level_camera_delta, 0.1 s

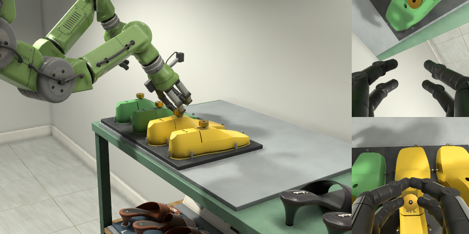R 15 356 1273, 48 82 31, 54 0 -84, 0, tips 18 -6 142, 18 4 142, -18 17 146, -18 -17 146. L -148 271 1553, 40 85 35, -91 40 10, 39, tips 18 28 146, 18 -27 147, -18 -28 147, -18 28 146. Base. Camera 474, 0 29 96, 100 0 0

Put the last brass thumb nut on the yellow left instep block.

R500500500t500495502i500504502m500494498r500507498 L500500500500500500501t500500500i500500500m500500500r500500500 B500500500
